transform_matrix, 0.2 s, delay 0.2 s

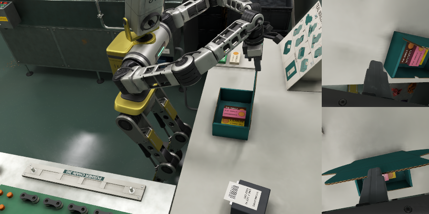R 534 -30 312, 20 2 -98, 10 -100 0, 0. L 461 207 191, 3 -30 -95, 9 -95 30, 0. Base. Camera 604 -1016 1072, -33 63 -70, 92 36 -11
right matrix: 0.975 0.098 0.201 0.534 0.096 -0.995 0.020 -0.030 0.202 0.000 -0.979 0.312; gripper: 0.000
left matrix: 0.995 0.092 0.027 0.461 0.096 -0.950 -0.296 0.207 -0.001 0.297 -0.955 0.191; gripper: 0.000
base: 0.000 0.000 0.000

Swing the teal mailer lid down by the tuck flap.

right matrix: 0.976 0.099 0.196 0.511 0.097 -0.995 0.019 -0.032 0.197 0.000 -0.980 0.297
left matrix: 0.995 0.092 0.027 0.461 0.096 -0.950 -0.297 0.207 -0.002 0.298 -0.954 0.190
